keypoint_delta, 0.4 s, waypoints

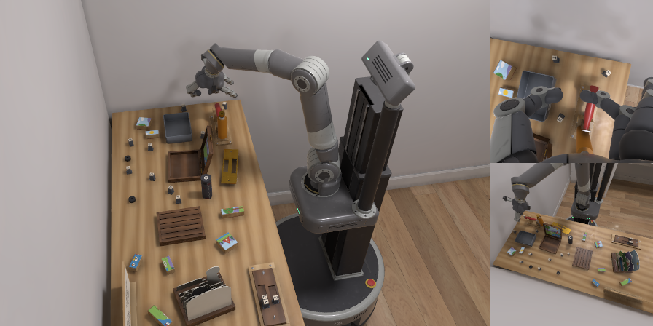R -159 1284 1700, -24 89 39, 94 10 34, 29, tips 0 -27 158, 30 124 157, 0 25 160, -30 125 157. Base. Camera 1433, 1 71 71, 100 -1 0

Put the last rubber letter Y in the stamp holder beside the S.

R512509558559516514574506470t500500500i500500500m500501500r500500500 B500500500
